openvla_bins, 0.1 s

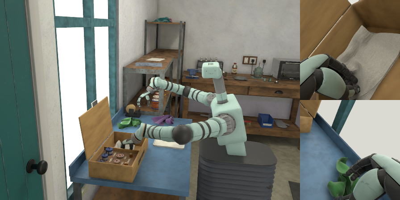R -45 44 1953, 2 100 3, -98 2 -18, 44, tips 12 11 105, 18 67 105, 3 67 106. L -137 312 1526, -11 95 31, 95 19 -26, 3, tips 13 -33 104, 17 -48 105, 3 -49 105. Base. Camera 758, 3 -96 -28

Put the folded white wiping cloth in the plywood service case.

128 128 128 128 128 128 140 128 128 128 128 128 128 128 128 128 128 128 128 128 128 128 29 128 128 128 128 128 128 128 128 128 128 128 128
